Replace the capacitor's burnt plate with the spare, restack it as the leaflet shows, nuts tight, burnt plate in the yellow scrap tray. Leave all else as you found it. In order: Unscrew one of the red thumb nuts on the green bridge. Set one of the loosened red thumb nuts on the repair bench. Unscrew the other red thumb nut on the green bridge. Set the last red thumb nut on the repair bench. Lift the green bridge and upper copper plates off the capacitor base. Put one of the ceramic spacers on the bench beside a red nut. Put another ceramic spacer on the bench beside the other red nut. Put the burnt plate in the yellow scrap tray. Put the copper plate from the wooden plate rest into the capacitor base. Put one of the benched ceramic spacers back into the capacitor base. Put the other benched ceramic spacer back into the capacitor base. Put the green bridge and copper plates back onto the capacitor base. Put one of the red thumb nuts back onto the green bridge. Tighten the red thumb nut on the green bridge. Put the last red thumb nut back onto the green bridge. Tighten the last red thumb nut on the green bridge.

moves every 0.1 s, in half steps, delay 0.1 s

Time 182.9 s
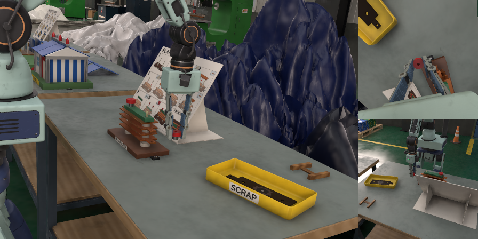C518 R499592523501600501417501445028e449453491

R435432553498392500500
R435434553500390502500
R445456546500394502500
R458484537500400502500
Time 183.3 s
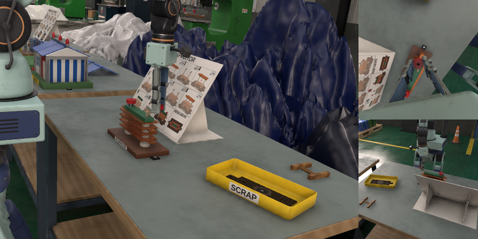C518 R485577534501600500483500401028e442447485

R475510523500424502500
R490522509500452500500
R498516500500476500500
R500506500
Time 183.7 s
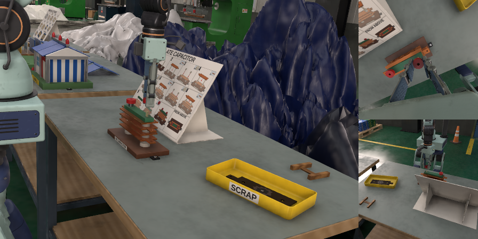C518 R480579538500600500533500405028e445448485

hold
hold
R500506500
R499510502
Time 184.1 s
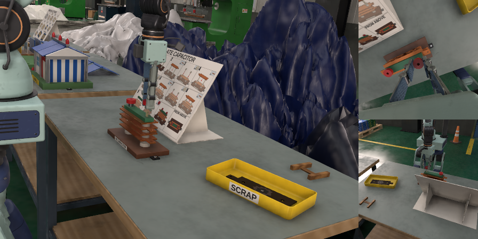C518 R480580538500600500533500406028e445449486

R499512502e498504511
R500514500
R500514500
R500512500
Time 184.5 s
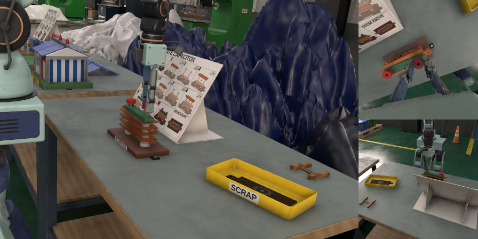C518 R480583539500600500533500406028e446450488

R500506500
hold
hold
R500506500
R500512500500506500500
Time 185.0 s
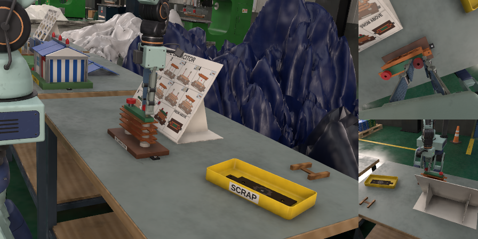C518 R480584539500600500533500406028e446450488

R500510500500540500500
R500504500500578500500
R500504500500602500500
R500504500502612500500
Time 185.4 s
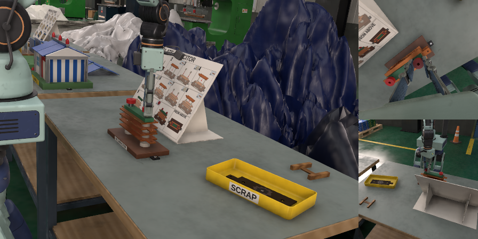C518 R480585538500600500495500400028e444450491

R498502500500616500500
R498502500500616500500
R499502502502616500500e472500527
R500502502502614500500
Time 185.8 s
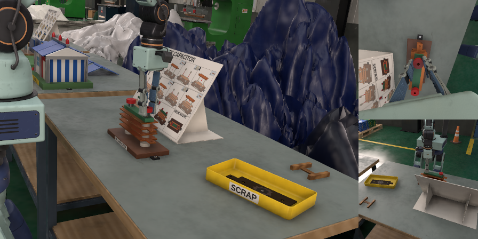C518 R480585538500600500421500438028e438450496

R500502502502616500500
R500502502502616500500
R500502502502618500500
R500502502502614500500
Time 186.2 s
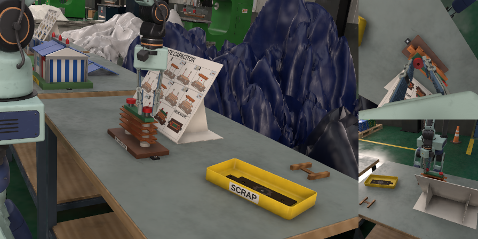C518 R480585538500600500402500520028e433451501

R500502502502614500500e472508527
R500502502502616500500
R500502502502616500500
R500502502502616500500
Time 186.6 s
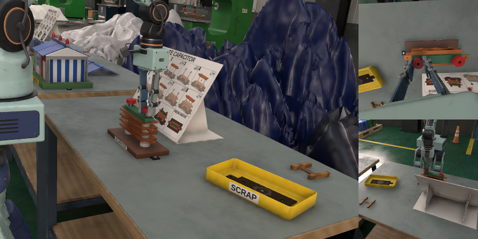C518 R479585538500600500451500587028e427452507

R500502500502614500500
R500502500502618500500
R500502500502614500500e468516530
R500502500502614500500
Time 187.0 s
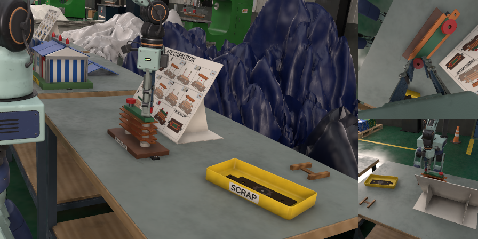C518 R479585539499600500535500594028e421455512

R500502500502614500500
R500502498502616500500
R500502498502614500500
R500502498500612500500
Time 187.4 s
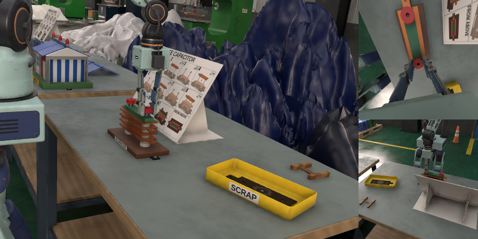C518 R480585539499600500594501535028e415459518

R500502498500606500500e469526532
R500500498500594500500
R498500499500558500500
R498500499500522500500
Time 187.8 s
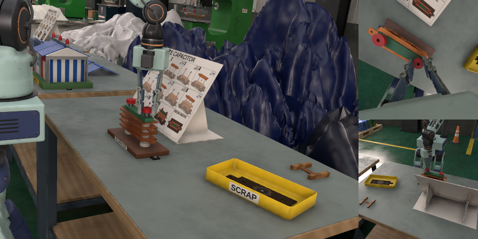C518 R480585539499600500593501463028e410464524

hold
hold
R498500499500500500515
hold
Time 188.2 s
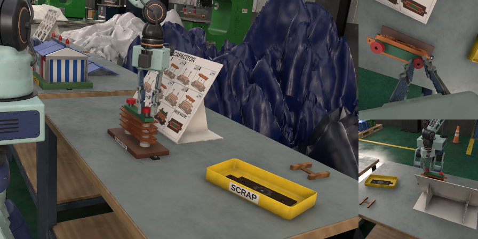C518 R480585539500600500591500460028e410464524

hold
hold
R502500500500492500500
R500500500500460500500
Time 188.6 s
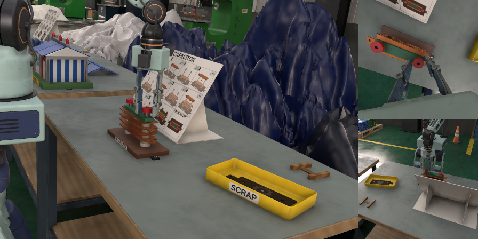C518 R479585538500600500592500460043e410464524

R500500500500424500500
R500500500500400500500
R502500500500392498500e524478473
R500500500500388498500
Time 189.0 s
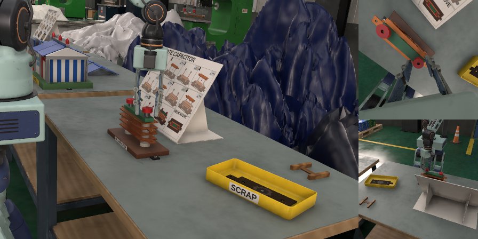C518 R480585538500600500599500517043e415459519

R498500500500388500500
R500498500500390500500
R502498500500388500500
R500500500500390500500
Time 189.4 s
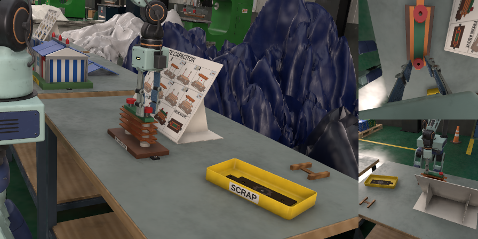C518 R479585538500600500553500585043e421455512

R500500500500388500500e523490476
R500500500500388500500
R500500500500390500500
R500498500500390500500
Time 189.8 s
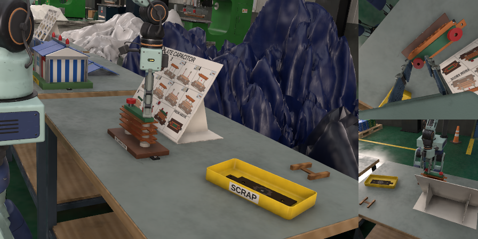C518 R479585538500600500473500596043e427452506

R500498500500388498500
R500500500500390498500
R500500500500388500500
R500500500498388500500
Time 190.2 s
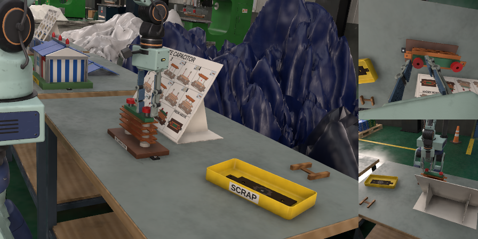C518 R479585538500600500410500544043e433451501

R500500500498390500500e519496483
R498500500500390500500
R500500500500392500500
R502500500500390500500
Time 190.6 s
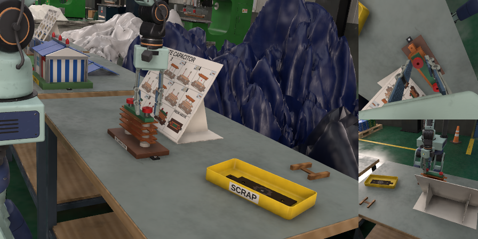C518 R479585538500600500407500463043e438450496

R500500500500390500500
R500500500500388500500
R500500500500390500500
R500500500500396500500e517500484
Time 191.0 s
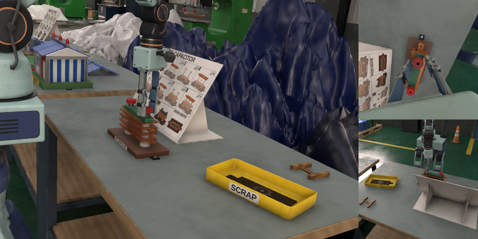C518 R480585538500600500465500406043e443450491

R500500500500410500500
R498500500500444500500
hold
hold
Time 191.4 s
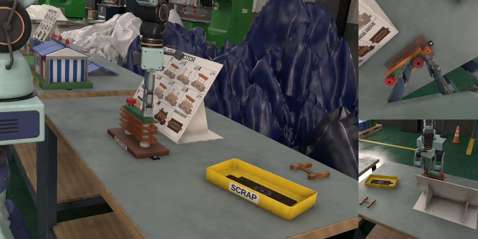C518 R479585539500600500518500402043e445450490

hold
R500500500500500500460
R500500500500500500460
R500500500500500500460
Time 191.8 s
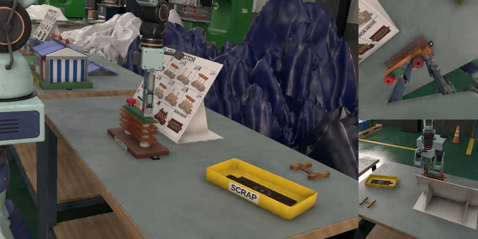C518 R479585538500600500518500402031e445450490

hold
hold
hold
R500500500502522500500
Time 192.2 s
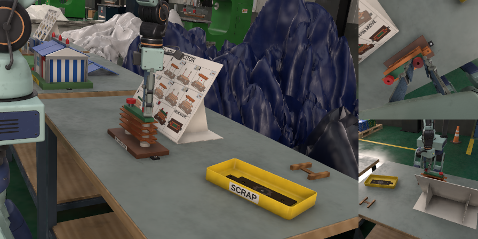C518 R479585538500600500518500402029e445450490

R500500500502558500500
R500500500500588500500
R500500500500604500500
R500500500500610500500
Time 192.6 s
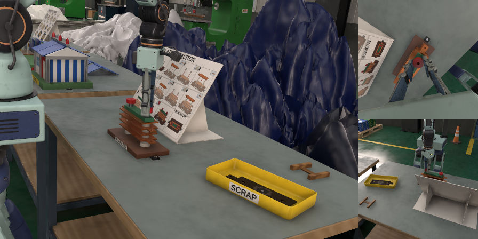C518 R479585539500600500461500408029e442450493

R500500500500612500500
R500500500500614500500
R500500498502614500500e473500525
R500500498502612500500
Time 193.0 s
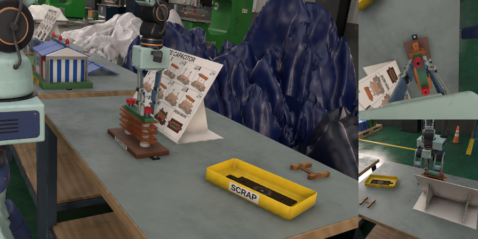C518 R480585539500600500405500469029e437450497

R500500498500610500500
R500500498500614500500
R500500498500610502500
R500500498500608502500
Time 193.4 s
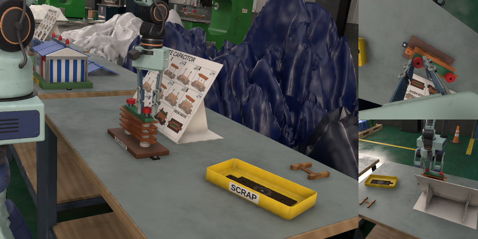C518 R480585539500600500413500549029e432451502

R500500498500610502500e472510527
R498500499500612502500
R498500500500612502500
R498500500500614502500
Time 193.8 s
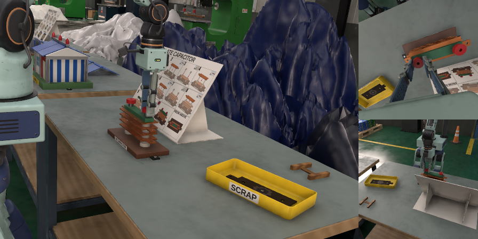C518 R480585538500600500478500598029e426453508

R498500500502610500500
R498500500502612500500
R498500500502610500500
R498500500500610500500e471518532
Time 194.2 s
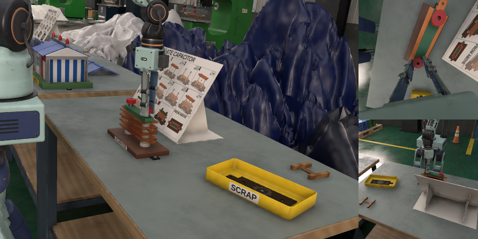C518 R480585538500600500558500582029e420456513

R499500502500610500500
R499500502502612500500
R499500502502612500500
R500500502500608500500e469528532
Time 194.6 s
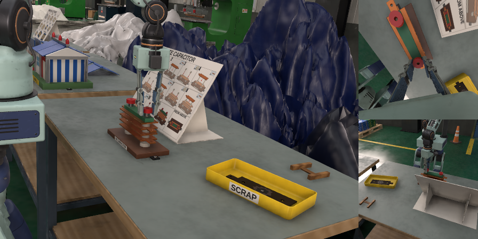C518 R480585538500600500599500512029e414460519

R500500502500600500500
R500500502500576500500
R500500502500536500500
hold
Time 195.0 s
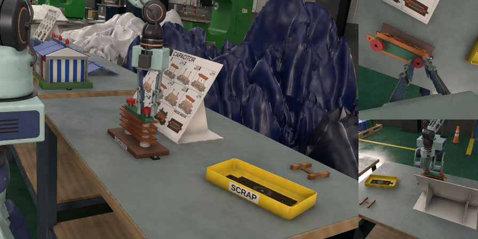C518 R480585538500600500592500460029e410464524

R500500502500500500500
hold
hold
R500500502500498500513
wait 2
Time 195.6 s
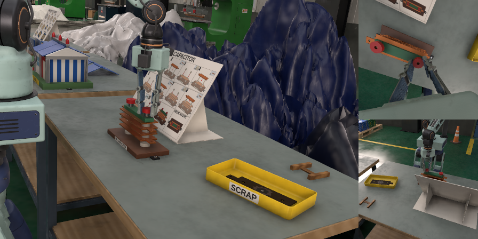C518 R480585538500600500591500460032e410464524

hold
hold
hold
R500500500500478500500
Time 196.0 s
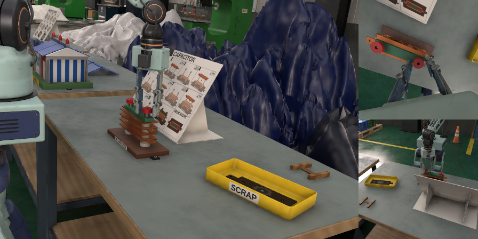C518 R480585539500600500592500460042e410464524

R500500500500442500500
R500500500500412500500
R502500500500394500500e525478475
R500500500500390500500
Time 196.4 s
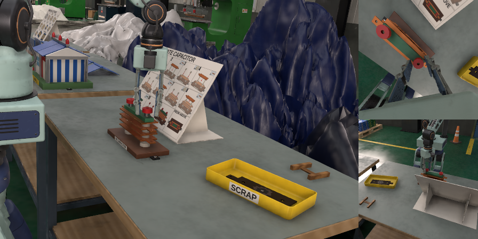C518 R480585538500600500598500518042e414460519

R500500500500390500500
R500500498500388500500
R500500498500388498500
R500500500500390498500
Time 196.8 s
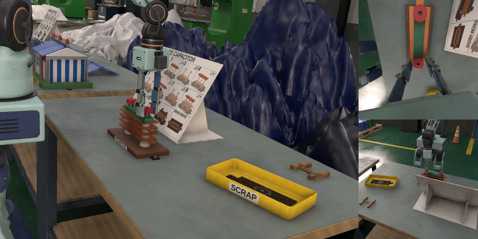C518 R480585538500600500554500584042e421455513

R500498502500388500500
R500498502500388500500
R500500500500388500500e523490478
R498500499498390500500
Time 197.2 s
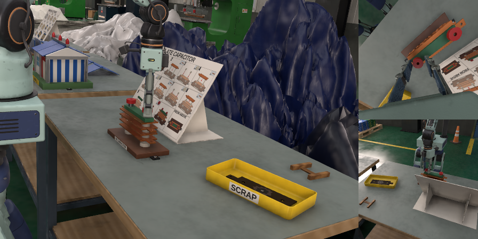C518 R480585538500600500473500596042e427452507

R500500500500390500500
R502500500500388500500
R500500498500388500500
R498500500500390500500
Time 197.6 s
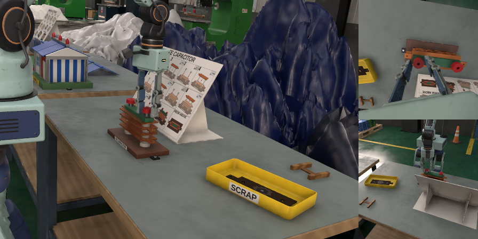C518 R480585538500600500410500544042e432451502

R500500500500390498500
R500500500500390498500e518498481
R500500500500390500500
R500500500500388500500
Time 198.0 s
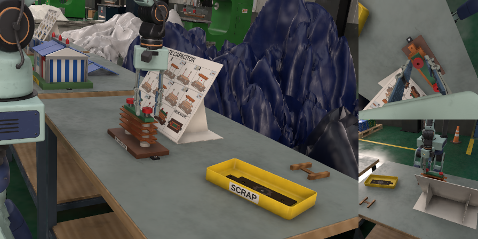C518 R479585538500600500407500464042e437450497

R500500500500388500500
R500500500500390500500
R500500500500388500500
R500500500500392500500e517502484
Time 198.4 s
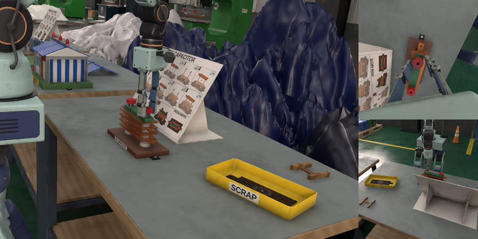C518 R480585538500600500464500407042e443450492

R500500500500400498500
R498500500500424498500
R500500500500462500500
R500500500
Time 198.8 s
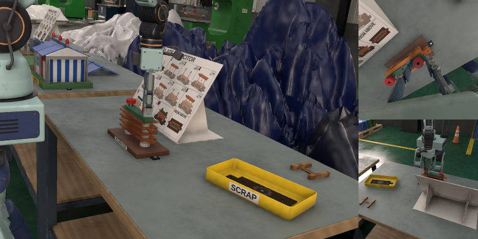C518 R479585538500600500518500402042e445450490

hold
hold
R500500500500500500460
R500500500500500500460
R500500500500500500460
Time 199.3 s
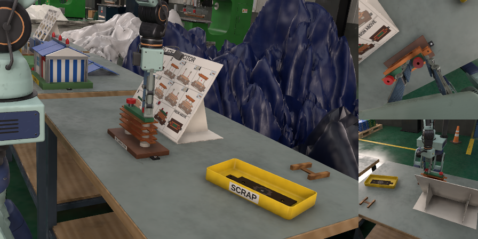C518 R479585538500600500518500402037e445450490

hold
hold
hold
R500500500500522500500
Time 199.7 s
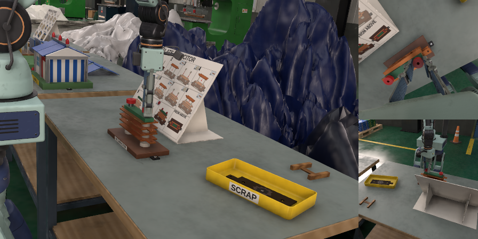C518 R479585538500600500518500402030e445451490

R500500500500560500500
R500500500500590500500
R500500500500602500500
R500500500500610502500
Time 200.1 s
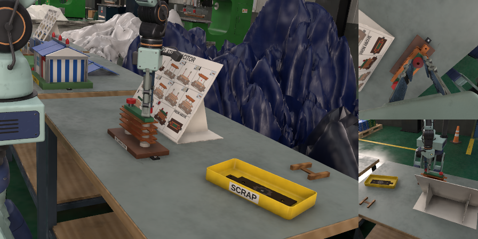C518 R479585538500600500470500405030e442450493

R500500500500612502500
R500500498500612500500
R500500498500612500500e471500526
R500500498500614500500
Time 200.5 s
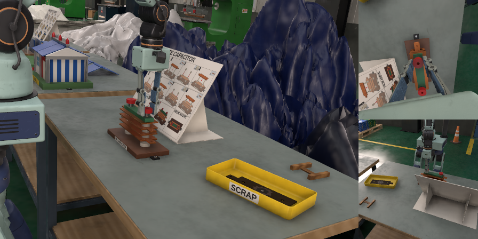C518 R480585539500600500409500458030e437450497

R500500498500610500500
R500500498500612500500
R500500498500610500500
R500500498500612502500
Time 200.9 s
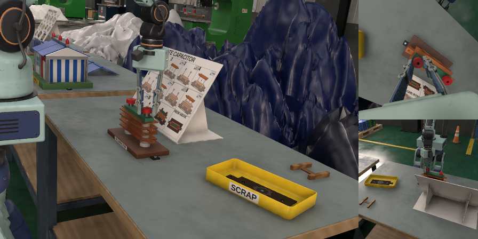C518 R480585539500600500408500539030e432451502

R500500498500610502500
R500500498500612502500e472508527
R500500498500614502500
R498500499500612502500
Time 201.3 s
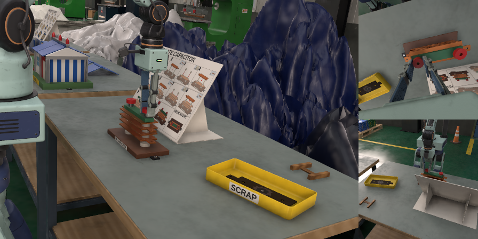C518 R480585539500600500467500594030e426453508

R498500499502612500500
R498500499502612500500
R498500499502612500500
R500500498502612500500e468518530
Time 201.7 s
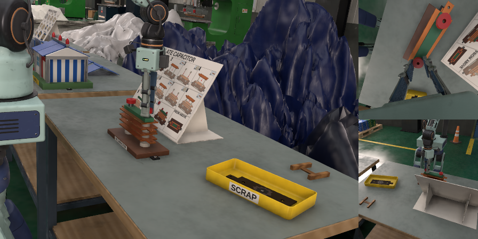C518 R480585538500600500548500588030e420456513

R500500498502610500500
R500500500500612500500
R500500500500612500500
R500500500500608500500
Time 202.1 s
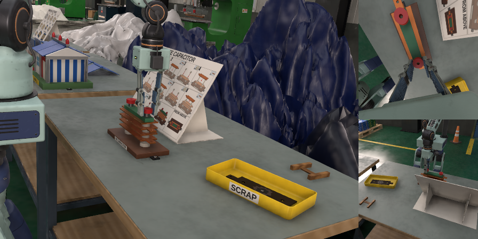C518 R480585538500600500597500523030e414460520

R500500500500600500500
R500500500500574500500e479522524
R500500500500536500500
R500500500500510500500
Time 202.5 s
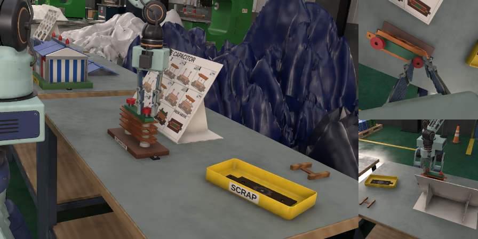C518 R480585538500600500592500461030e410464524

hold
hold
R502500500500498500513
hold
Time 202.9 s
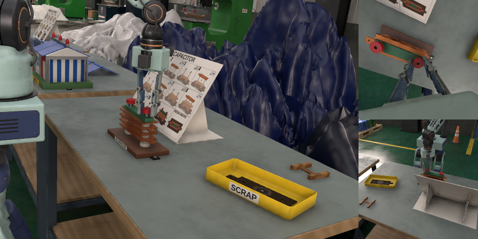C518 R480585538500600500591500460030e410464524

R500500500500500500500
hold
R500500500500480500500
R500500500500442500500
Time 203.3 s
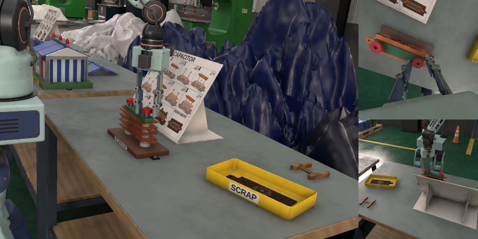C518 R480585538500600500592500462043e410464524

R500500500500412500500
R500500500500396500500
R500500500500388500500
R500500500500390500500e524480473
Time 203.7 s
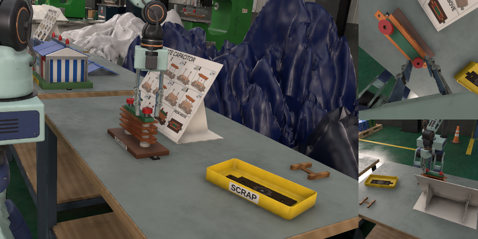C518 R480585538500600500596500528043e416459518

R500498500500390500500
R498500500500388500500
R500500500500390498500
R500500500500388500500
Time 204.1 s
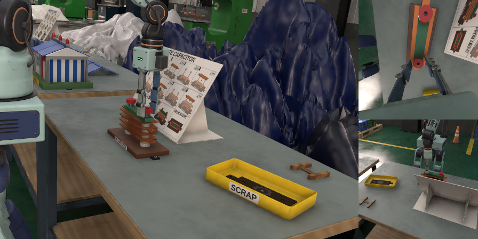C518 R480586538500600500544500590043e422455512

R500498500500390500500
R502498500500390500500e523490476
R500500500500388500500
R499500502500390500500
